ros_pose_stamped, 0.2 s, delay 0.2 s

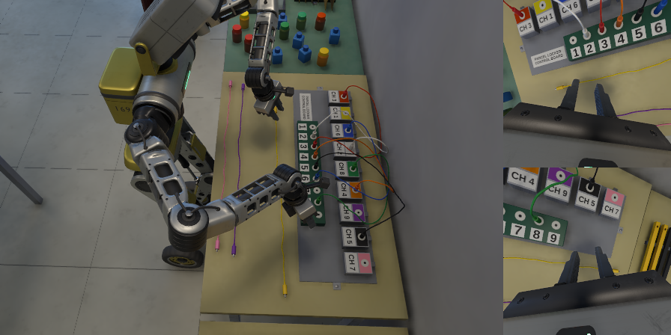R 501 -303 163, 38 -10 -92, 48 -83 29, 30. L 384 93 161, 36 15 -92, -35 -89 -28, 30. Base. Camera 381 -786 1205, -5 52 -85, 99 11 0
right_pose: {position: {x: 0.5014, y: -0.3026, z: 0.1628}, orientation: {x: 0.940, y: 0.276, z: 0.174, w: 0.102}}
right_gripper: {position: 0.0301}
left_pose: {position: {x: 0.3842, y: 0.0925, z: 0.1612}, orientation: {x: -0.959, y: 0.202, z: -0.163, w: 0.112}}
left_gripper: {position: 0.0301}
base: {forward: 0.0000, left: 0.0000, turn_left: 0.000}

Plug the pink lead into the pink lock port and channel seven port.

right_pose: {position: {x: 0.4075, y: -0.3116, z: 0.1600}, orientation: {x: 0.908, y: 0.383, z: 0.072, w: 0.154}}
left_pose: {position: {x: 0.3455, y: 0.1601, z: 0.1594}, orientation: {x: -0.937, y: 0.307, z: -0.058, w: 0.159}}
base: {forward: -0.0001, left: 0.0000, turn_left: 0.000}
